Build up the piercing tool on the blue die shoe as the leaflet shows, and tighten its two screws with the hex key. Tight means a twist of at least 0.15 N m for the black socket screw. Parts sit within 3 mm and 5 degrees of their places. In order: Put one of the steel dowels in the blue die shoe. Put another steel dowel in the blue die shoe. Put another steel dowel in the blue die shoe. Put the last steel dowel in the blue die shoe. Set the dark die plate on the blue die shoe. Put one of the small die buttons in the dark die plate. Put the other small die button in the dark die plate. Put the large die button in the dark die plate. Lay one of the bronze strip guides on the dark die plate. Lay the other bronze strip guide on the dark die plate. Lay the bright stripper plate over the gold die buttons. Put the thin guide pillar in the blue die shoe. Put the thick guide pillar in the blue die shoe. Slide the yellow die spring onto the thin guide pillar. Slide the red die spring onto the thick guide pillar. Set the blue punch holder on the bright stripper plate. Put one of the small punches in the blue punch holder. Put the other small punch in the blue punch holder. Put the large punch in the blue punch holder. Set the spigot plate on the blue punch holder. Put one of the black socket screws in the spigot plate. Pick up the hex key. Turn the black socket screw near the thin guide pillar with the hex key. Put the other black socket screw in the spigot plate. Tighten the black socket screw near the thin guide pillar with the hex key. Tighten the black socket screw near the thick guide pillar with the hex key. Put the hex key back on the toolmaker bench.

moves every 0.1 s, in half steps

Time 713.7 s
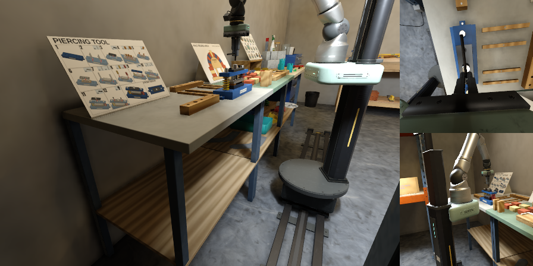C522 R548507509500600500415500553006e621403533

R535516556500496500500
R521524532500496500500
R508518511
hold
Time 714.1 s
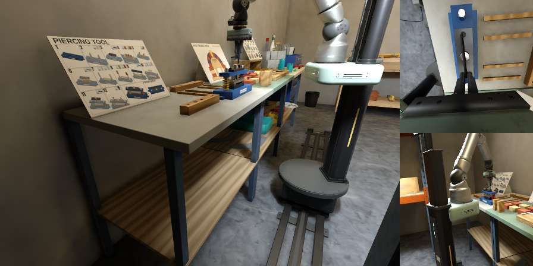C522 R552511516500600500414500552006e624401537

hold
hold
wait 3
R502502502504492499500
R504504503507482497500
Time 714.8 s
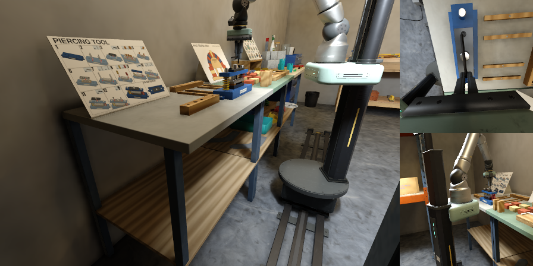C522 R552511516500600501413500549006e624401537

R505506505511472498500
R505506507513466496500
R505504505511470496500
R504504503507480497500
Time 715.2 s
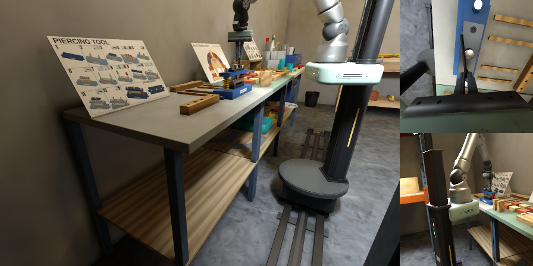C522 R553512517502600509404499529006e623402535

R502506500502490498500
R500508500500500502500
R500506500498518512500
R504506501494536521500
